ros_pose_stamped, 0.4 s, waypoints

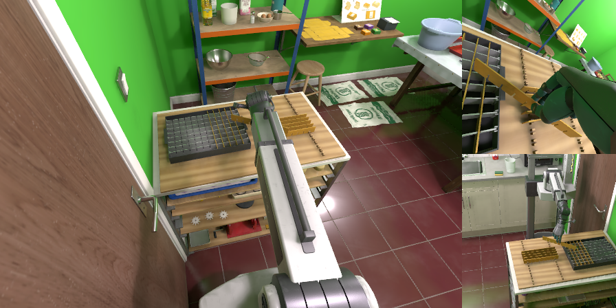R 747 -94 1001, 4 -4 -100, 86 -51 5, 0, tips 15 40 122, 24 53 121, 6 53 123, -7 29 64, -17 31 57. Base. Head -10 50. Camera 30 158 1673, 63 -11 -77, -17 -99 0
pose: {position: {x: 0.7470, y: -0.0935, z: 1.0013}, orientation: {x: 0.869, y: 0.494, z: 0.005, w: 0.026}}
gripper: {position: 0.0000}
thumb: {thumb_x: 0.0149, thumb_y: 0.0403, thumb_z: 0.1217}
index: {index_x: 0.0236, index_y: 0.0529, index_z: 0.1206}
middle: {middle_x: 0.0056, middle_y: 0.0527, middle_z: 0.1228}
ring: {ring_x: -0.0075, ring_y: 0.0290, ring_z: 0.0641}
little: {little_x: -0.0167, little_y: 0.0308, little_z: 0.0567}
base: {forward: 0.0000, left: 0.0000, turn_left: 0.000}
head: {pan: -0.170, tilt: 0.878}

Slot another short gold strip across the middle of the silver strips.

pose: {position: {x: 0.7765, y: 0.0197, z: 1.0014}, orientation: {x: 0.956, y: 0.291, z: -0.009, w: 0.023}}
gripper: {position: 0.0003}
thumb: {thumb_x: 0.0171, thumb_y: 0.0556, thumb_z: 0.1151}
index: {index_x: 0.0216, index_y: 0.0468, index_z: 0.1179}
middle: {middle_x: 0.0060, middle_y: 0.0443, middle_z: 0.1185}
ring: {ring_x: -0.0078, ring_y: 0.0293, ring_z: 0.0624}
little: {little_x: -0.0160, little_y: 0.0308, little_z: 0.0575}
base: {forward: 0.0000, left: 0.0001, turn_left: 0.000}
